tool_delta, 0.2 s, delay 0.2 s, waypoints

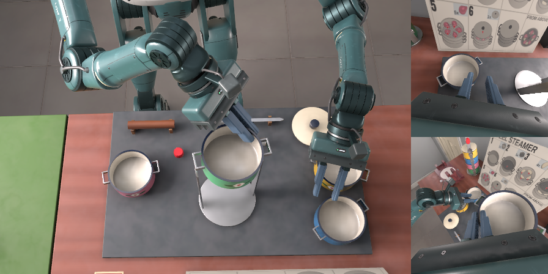R 50 693 289, 57 72 -39, -52 -5 -85, 6. L 225 907 240, -18 68 -71, -97 0 25, 28. Base. Camera 1004, -3 93 38, 100 3 0

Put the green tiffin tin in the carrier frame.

R488500509500500500494 L500500500 B500500500
